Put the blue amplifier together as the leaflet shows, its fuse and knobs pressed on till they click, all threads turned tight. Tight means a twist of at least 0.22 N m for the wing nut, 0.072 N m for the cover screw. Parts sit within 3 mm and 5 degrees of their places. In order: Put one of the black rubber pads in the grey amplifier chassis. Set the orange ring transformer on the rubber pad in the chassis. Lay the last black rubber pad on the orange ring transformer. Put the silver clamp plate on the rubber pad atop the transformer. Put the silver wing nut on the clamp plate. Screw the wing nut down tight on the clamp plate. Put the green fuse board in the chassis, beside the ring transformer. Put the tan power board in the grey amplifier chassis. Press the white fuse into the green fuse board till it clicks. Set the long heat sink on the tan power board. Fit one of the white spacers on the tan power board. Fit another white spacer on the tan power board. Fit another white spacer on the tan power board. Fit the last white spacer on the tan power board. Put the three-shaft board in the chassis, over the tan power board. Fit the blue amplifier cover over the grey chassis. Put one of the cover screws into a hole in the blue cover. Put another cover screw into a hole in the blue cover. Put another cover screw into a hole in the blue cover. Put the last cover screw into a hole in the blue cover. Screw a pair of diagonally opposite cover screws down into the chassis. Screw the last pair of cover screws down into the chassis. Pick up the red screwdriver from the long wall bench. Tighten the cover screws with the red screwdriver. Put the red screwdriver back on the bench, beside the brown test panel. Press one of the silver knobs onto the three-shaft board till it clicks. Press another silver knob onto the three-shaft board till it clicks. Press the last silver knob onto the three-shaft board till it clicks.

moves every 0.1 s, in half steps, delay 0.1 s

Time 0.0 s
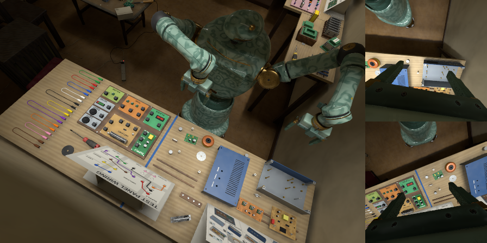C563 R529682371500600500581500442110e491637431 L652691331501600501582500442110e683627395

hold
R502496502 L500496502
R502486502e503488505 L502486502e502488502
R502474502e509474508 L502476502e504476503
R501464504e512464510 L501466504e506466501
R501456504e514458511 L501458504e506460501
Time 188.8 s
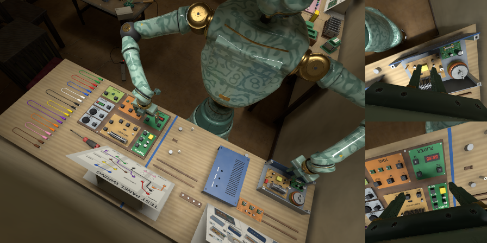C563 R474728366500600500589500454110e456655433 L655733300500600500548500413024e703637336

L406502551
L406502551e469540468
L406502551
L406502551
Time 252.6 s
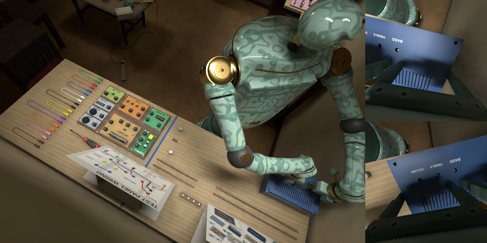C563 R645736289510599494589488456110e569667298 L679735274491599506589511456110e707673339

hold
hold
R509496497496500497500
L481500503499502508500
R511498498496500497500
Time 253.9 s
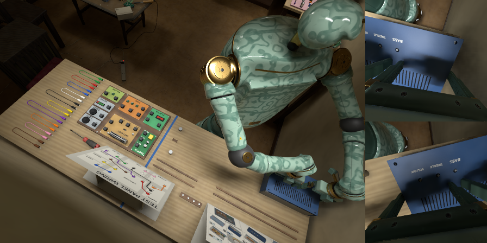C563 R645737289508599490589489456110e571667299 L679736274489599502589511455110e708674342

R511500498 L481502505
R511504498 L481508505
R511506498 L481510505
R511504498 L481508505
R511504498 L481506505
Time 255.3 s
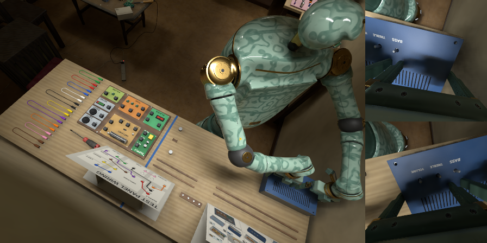C563 R644740289508599490590489457110e570669300 L679739275490599502589510456110e707675342

R484496513 L441498522
R475496516 L435498525
R473496516 L434498527
R473496514 L434498527
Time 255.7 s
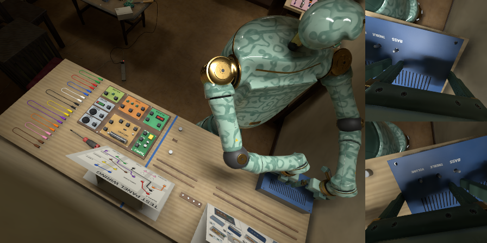C563 R639740293508599490589489457110e564669298 L673739278490600501589509455110e707676343

R473498514496502497500 L435498525
R478496512 L437498524
R482496509 L445498523
R491496503 L454498519
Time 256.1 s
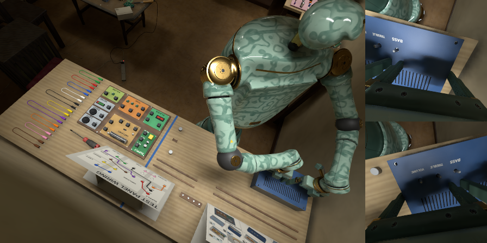C563 R633740296507599490589489456110e559670297 L667739280490600501589509455110e706677344

R500496500 L463498516
L467498513
hold
L467498513
hold
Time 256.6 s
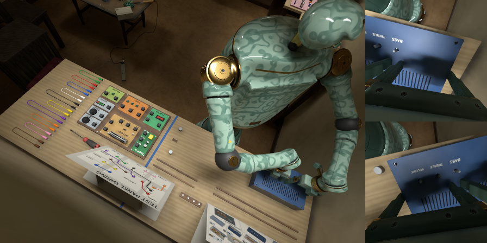C563 R632740296507599490589489456110e558670296 L666739281491600501589509455110e706677344

hold
R509496497 L472498509
R511496498 L476498508
R513496498 L481498507
L483498505
R513496498499500496500
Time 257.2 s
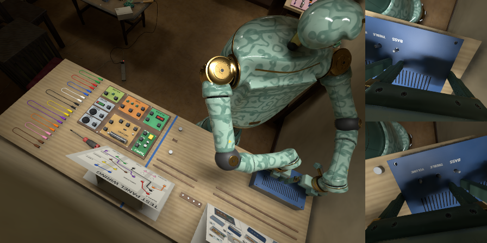C563 R632740296507599490589489456110e558670297 L666739281489599502589510455110e706677343

hold
hold
R511496496
R511496494 L483500505
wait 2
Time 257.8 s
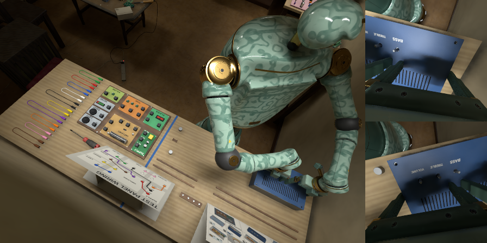C563 R632740296507599490589489456110e558670297 L667739280489599502589511455110e706677343

hold
R509496493
R510496491
hold
hold
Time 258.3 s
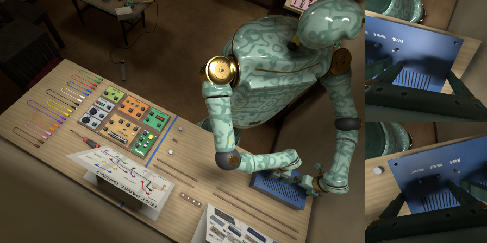C563 R632740296507599490589489456110e558670297 L667739280489599502589511455110e706677343

hold
R505500497 L489498504
R500500500 L495496503
R498498502 L500494502
R495492503 L502488498
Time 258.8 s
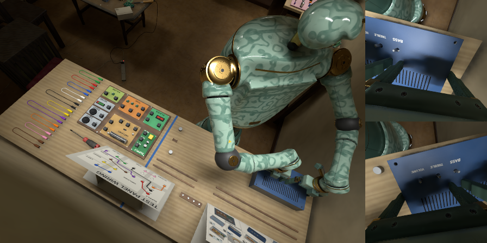C563 R632740296508599490589488456110e558670296 L667739280487599502588513454110e706677343

R495478503 L504476499
R495466503 L504468499
R498474502 L502476500
hold
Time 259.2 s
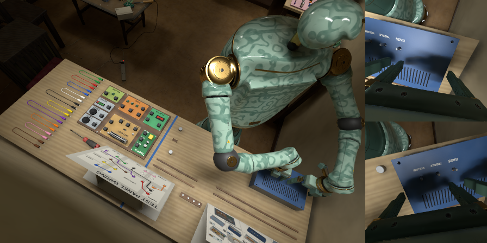C563 R631736296509599489589487456110e556668295 L667735280486599503588514455110e708675343

hold
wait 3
L498498500
hold
hold
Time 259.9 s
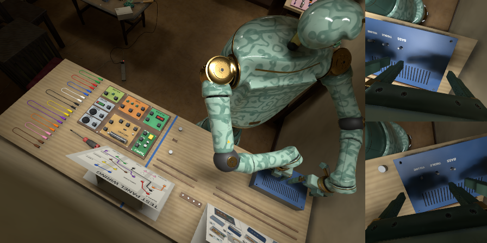C563 R631735296509599489589487456110e556668295 L667733280486599503588514454110e708675343

hold
R486480498500494500460 L512488514500490498500
R471464491502488502460 L529478529499476496500
R443468480502482502460 L551478547499466492500
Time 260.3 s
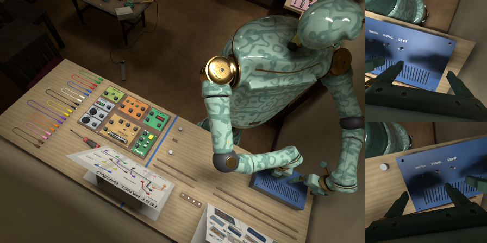C563 R628731295509599490591488460070e553665293 L670731283487599501592512462110e712673346

R418482472502476502460 L567484560500458490500
R402494467504472503467 L574488567502454490500
R398500466503472505500 L575490570504452490500
R397502464501474504500 L572492567504454490500
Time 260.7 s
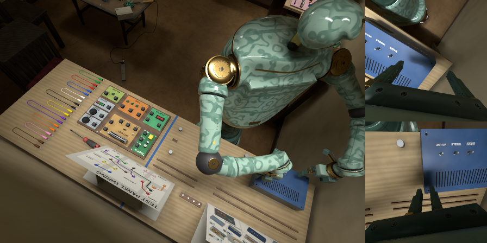C563 R609729289509599493597490478019e534662291 L685728296495600499600505494110e724668360

R397504464501474504500 L565492562504460490500
R399504464503472505500 L551492547503468492500
R399504464503472505500 L537494533503476496500
R399504464501474504500 L519498518502488498500
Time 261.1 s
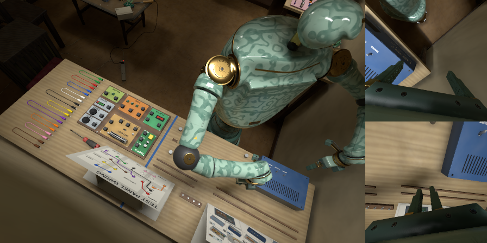C563 R587729281507600497600493498019e514659295 L696727307500600499598500519110e730662370

R398504466501474504500 L507500507
R396504466501472504500
R399504464499472504500
R399502464499474504500
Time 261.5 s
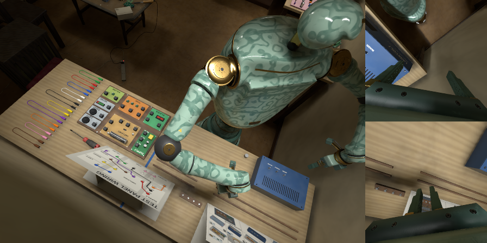C563 R565730274505600498598495518019e499655302 L697727307501600500598499520110e731661371

R399504464501474506500
R401516465501472506500
R408532468499472504500
R431552476499474504500
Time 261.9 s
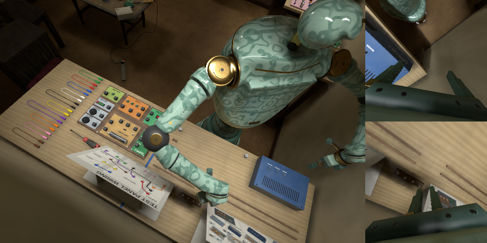C563 R544734267502600500593498538019e490653308 L697727307501600500598499520110e731661371

R456566484499478504500
R481562493497482504500e513522498
R494548497498488502500e513516494
R500526500500494502500
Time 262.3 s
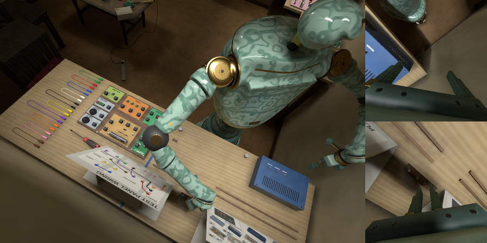C563 R538747264500600500587500550019e492658308 L697727307501600500598499520110e731661370

hold
hold
hold
hold
R495514503
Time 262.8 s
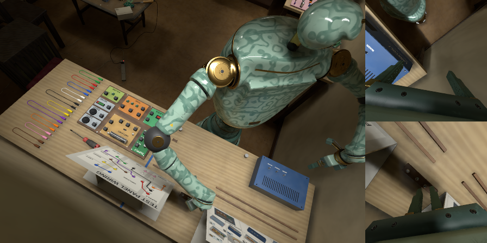C563 R538748264500600500586500550019e493658308 L697727307501600500598499520110e731661370

R493530507498498500500
R495530505
R498518502
R500508500
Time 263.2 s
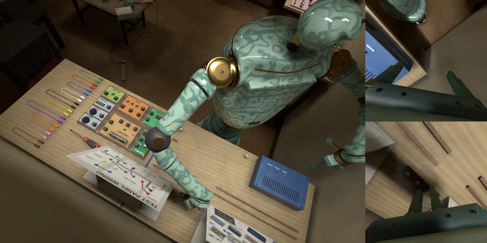C563 R537753265500600499586500551019e494661309 L697727307501600500598499520110e731661370

hold
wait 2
R500498498
hold
hold
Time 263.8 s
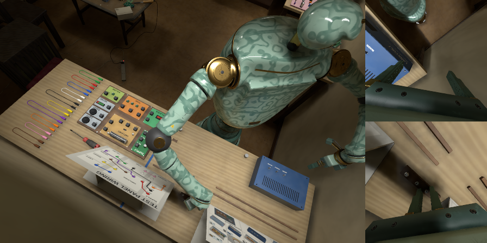C563 R537753265500600499586500551019e494661309 L697727307501600500598499520110e731661370

hold
R500500500502502500481
hold
R500498500500500500500
hold
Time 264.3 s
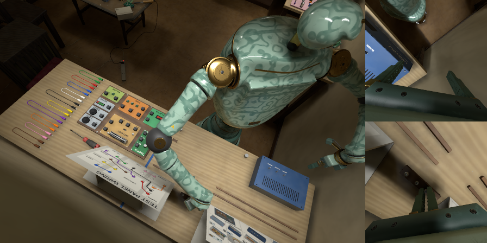C563 R537753265500600500586500551008e494661308 L697727307501600500598499520110e731661370

hold
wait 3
R500494500
R500484500
R500466500
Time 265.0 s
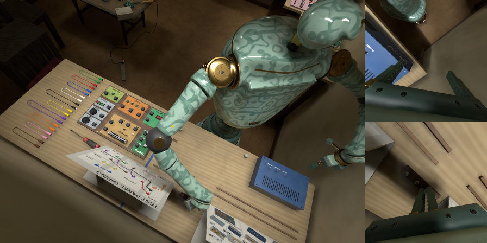C563 R537752265500600500586500551008e494660308 L697727307501600500598499520110e731661370

R500446502
R506426503
R517410505
R539414509
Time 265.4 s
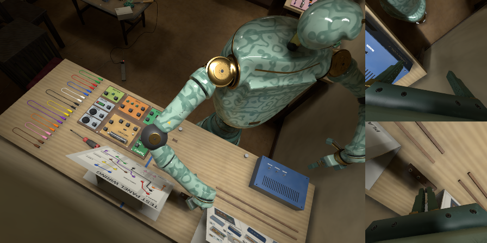C563 R539737265500600499586500550008e490653309 L697727307501600500598499520110e731661370

R568434516
R590460521
R600480523
R603492524
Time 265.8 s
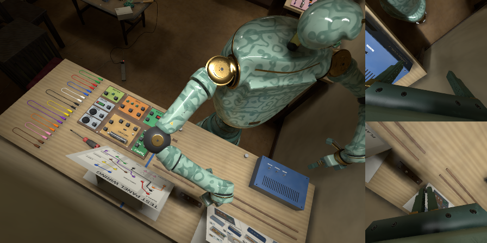C563 R556727269500600500586501550008e496652303 L697727307501600500598499520110e731661370

R605496526
R603496526
R603494526
R603494526
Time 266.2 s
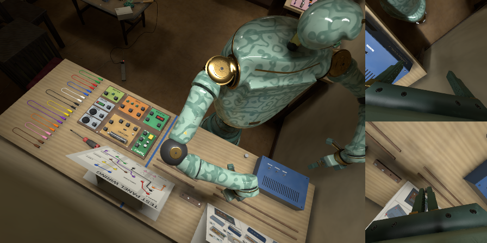C563 R579727274500600500586500550008e512655294 L697727307501600500598499520110e731661370

R603494526
R603496524
R603496524
R597502525
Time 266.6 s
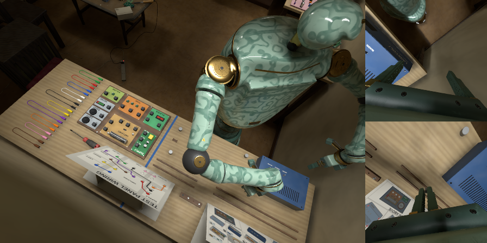C563 R601726279499600500586501550008e532657289 L697727307501600500598499520110e731661370

R585514523
R562526517
R533536510
R512532502
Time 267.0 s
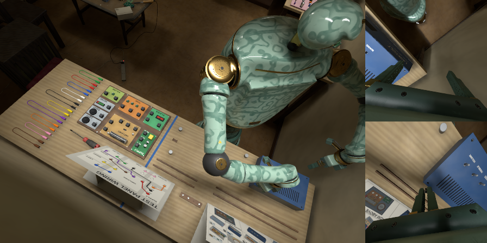C563 R615731282499600500586501550008e545660290 L697727307501600500598499520110e731661370

hold
hold
hold
hold
R497504508
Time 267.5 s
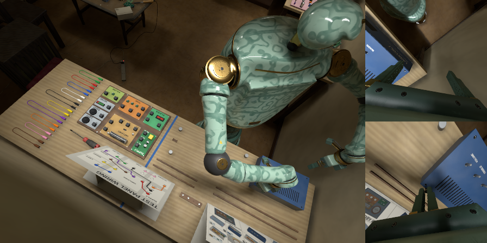C563 R615733282500600499586500551008e546662290 L697727307501600500598499520110e731661370

R496508511
R496510510
R497510504
R498508500
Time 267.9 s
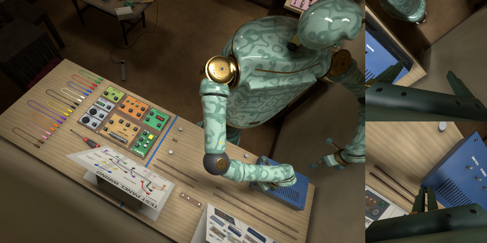C563 R615735284500600500586500551008e545663291 L697727307501600500598499520110e731661370

R500506500
R500506500
R500506500
hold
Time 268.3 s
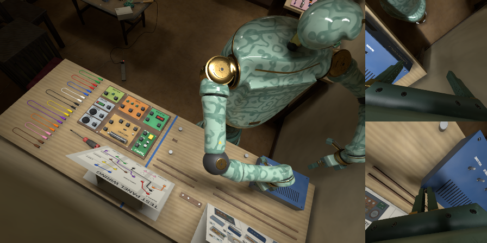C563 R614737284500600500586500551008e545664291 L697727307501600500598499520110e731661370

hold
R500500502
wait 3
R500502500
R500506500
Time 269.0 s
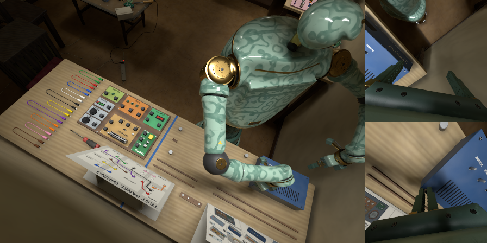C563 R615737284500600499586500551008e545664291 L697727307501600500598499520110e731661370

hold
R498504500
hold
hold
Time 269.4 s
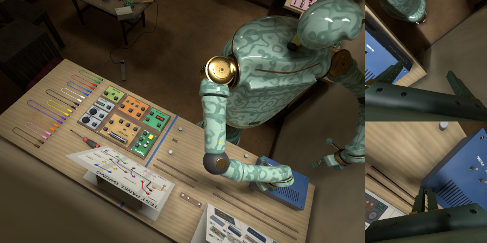C563 R615738284500600500586500551008e545665292 L697727307501600500598499520110e731661370

hold
hold
R500498502500500500511
hold
hold
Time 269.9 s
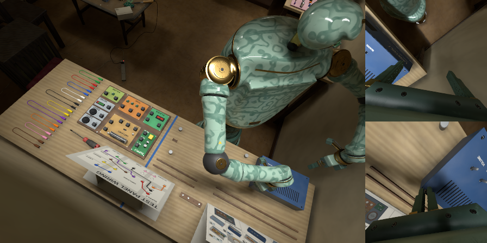C563 R615738284500600500586500551019e545665292 L697727307501600500598499520110e731661370

hold
R500500500
hold
R498496500
R496474501
R488454498
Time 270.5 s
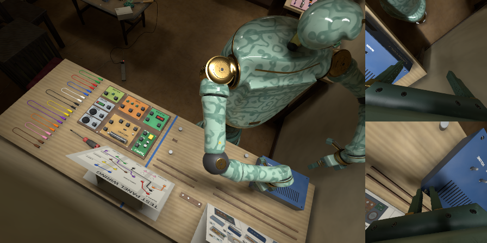C563 R614736284500600499586500551019e545664291 L697727307501600500598499520110e731661370

R457454493
R421466487
R400482481
R392496479
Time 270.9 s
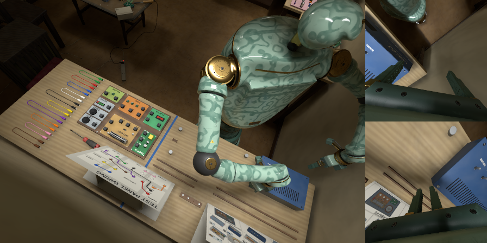C563 R600728281501600499586500551019e530658290 L697727307501600500598499520110e731661370

R392504481
R392506481
R392504481
R392502479
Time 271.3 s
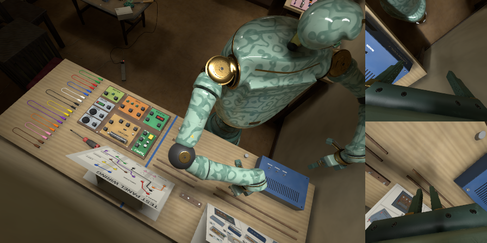C563 R577729277501600500586500551019e510656296 L697727307501600500598499520110e731661371

R392504479
R392504479
R392504479
R394506480
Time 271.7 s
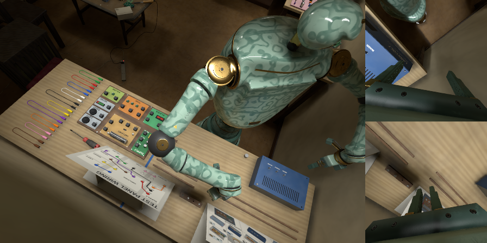C563 R554730273501600500586500551019e493652305 L697727307501600500598499520110e731661371

R396516482
R401530483
R425550487
R453566492
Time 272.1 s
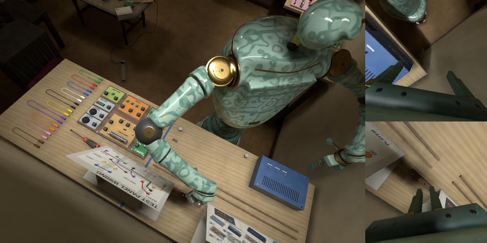C563 R533737269500600500586500551019e485652313 L697727308501600500598499520110e731661371

R478564496
R492550499
R498526500
hold
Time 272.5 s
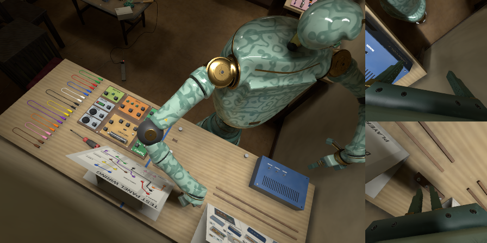C563 R530747269500600500586500551019e487656313 L697727307501600500598499520110e731661370

hold
hold
hold
R502516500
R502532500
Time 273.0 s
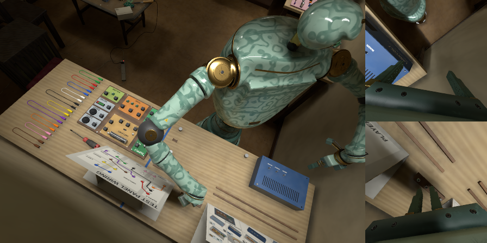C563 R530749268500600500586500551019e488657313 L697727307501600500598499520110e731661370

R502530500e514510490
R502518500
R500508500
hold
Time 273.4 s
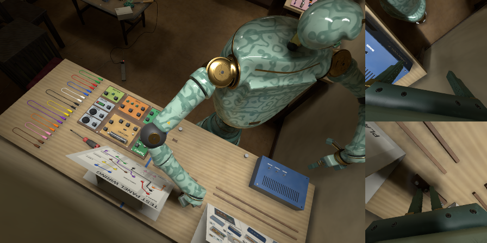C563 R531753268500600500586500551019e490658312 L697727307501600500598499520110e731661370

hold
hold
R500500500500500500481
hold
hold
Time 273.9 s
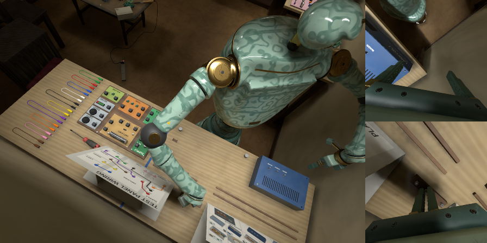C563 R531753268500600500586500551008e490658312 L697727307501600500598499520110e731661370

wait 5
R500494500
R500484500
R500466500
R500444502
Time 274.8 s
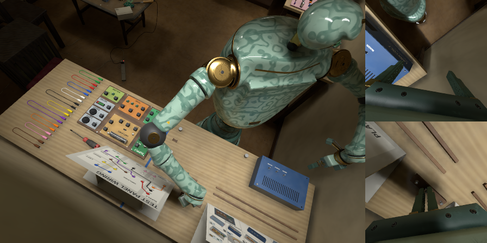C563 R531750268500600500586500551008e488657312 L697727307501600500598499520110e731661370

R505426505
R515412509
R535416518
R560434531
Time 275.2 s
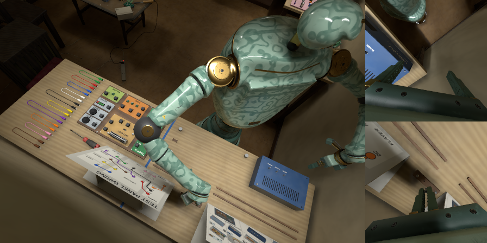C563 R535733270500600499586500551008e484650313 L697727307501600500598499520110e731661370

R580458540
R592482544
R595494547
R595498547
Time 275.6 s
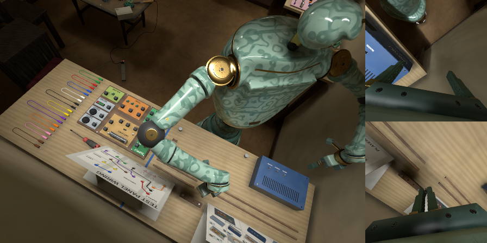C563 R553727279500600500586500550008e491651307 L697727307501600500598499520110e731661370

R594496546
R595496549
R595496549
R595496547
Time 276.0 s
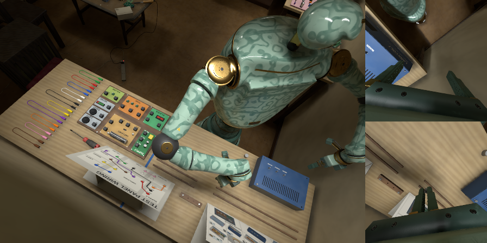C563 R574727289500600500586500550008e504656299 L697727307501600500598499520110e731661370

R594498546
R594498546
R594496546
R593496548
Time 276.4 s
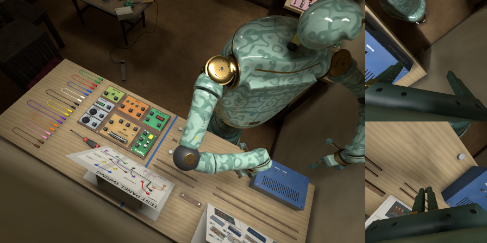C563 R594726299500600500586500550008e524659292 L697727307501600500598499520110e731661370

R594496546
R595496547
R594496546
R593498548
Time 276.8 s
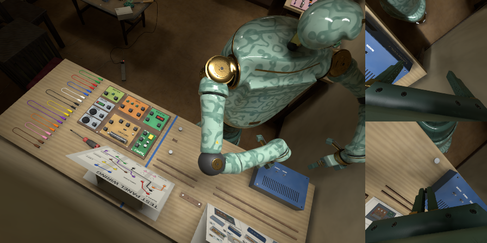C563 R614726308500600500586501550008e546661290 L697727307501600500598499520110e731661370

R588504545
R578516540
R556528528
R528536515
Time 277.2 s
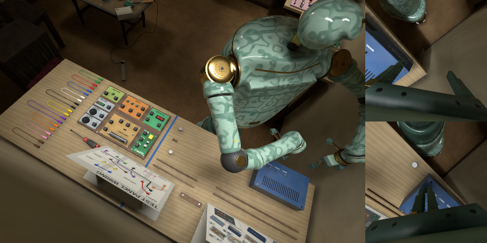C563 R631729316499600500586501550008e564663294 L697727307501600500598499520110e731661370

R509532506
hold
R498504500
hold
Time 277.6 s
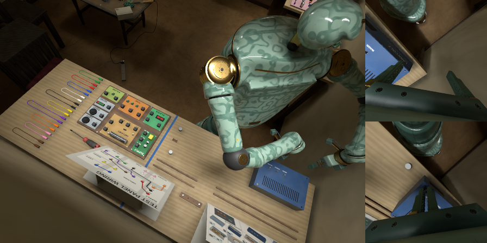C563 R632734317500600500586500551008e565666296 L697727307501600500598499520110e731661370

hold
R496502501
R495504503
R496508501
R498508500
